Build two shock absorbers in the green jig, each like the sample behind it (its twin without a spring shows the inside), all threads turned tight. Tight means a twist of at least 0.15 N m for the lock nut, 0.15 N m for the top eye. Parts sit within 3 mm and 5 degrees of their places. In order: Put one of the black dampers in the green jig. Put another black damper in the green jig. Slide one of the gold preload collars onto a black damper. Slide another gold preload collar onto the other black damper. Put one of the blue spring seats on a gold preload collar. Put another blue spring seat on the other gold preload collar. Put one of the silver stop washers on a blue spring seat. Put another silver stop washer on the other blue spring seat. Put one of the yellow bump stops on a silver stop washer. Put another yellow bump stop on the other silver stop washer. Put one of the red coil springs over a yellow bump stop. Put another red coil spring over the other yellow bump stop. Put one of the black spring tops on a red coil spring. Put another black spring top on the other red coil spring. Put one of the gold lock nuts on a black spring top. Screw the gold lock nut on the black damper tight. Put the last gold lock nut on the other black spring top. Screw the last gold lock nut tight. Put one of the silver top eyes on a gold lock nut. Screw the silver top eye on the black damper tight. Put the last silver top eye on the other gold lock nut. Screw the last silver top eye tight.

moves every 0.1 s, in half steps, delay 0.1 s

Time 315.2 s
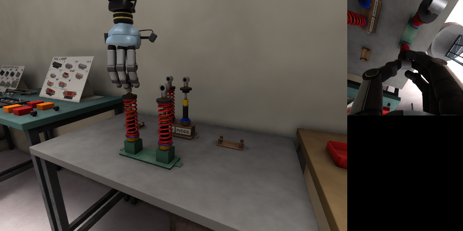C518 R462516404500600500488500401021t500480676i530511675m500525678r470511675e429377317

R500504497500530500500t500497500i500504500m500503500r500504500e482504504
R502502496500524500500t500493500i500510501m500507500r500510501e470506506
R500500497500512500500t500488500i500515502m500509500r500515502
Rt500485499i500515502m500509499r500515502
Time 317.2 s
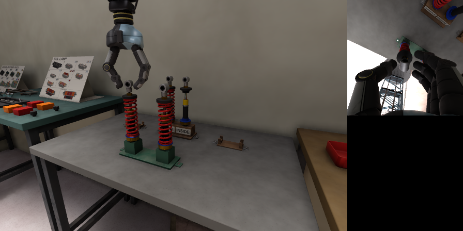C518 R462516403500600500600500507042t500466676i530531678m500532678r470531678e441376315

R501500499500408500500
R501500501499408501500
R499500501499410501500
R500500500500410500500
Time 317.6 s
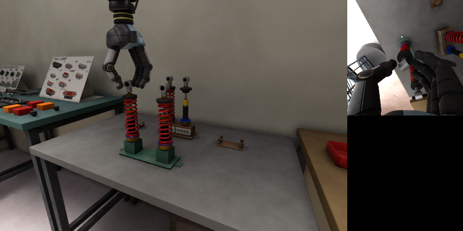C518 R462516403500600500572500569042t500466676i530531678m500532678r470531678e447375314

R500500500500410500500
R500500500500408500500
R500500500500408500500
R500500500499410501500
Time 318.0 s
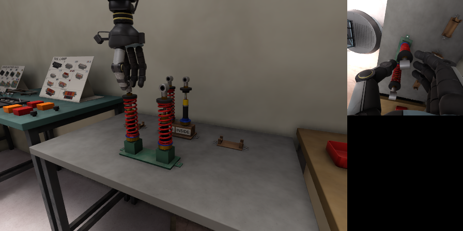C518 R462516404500600500512500599042t500466676i530531678m500532678r470531678e453376313

R499500499499410501500
R500500500500408500500
R500498500500408500500
R499498499500410500500
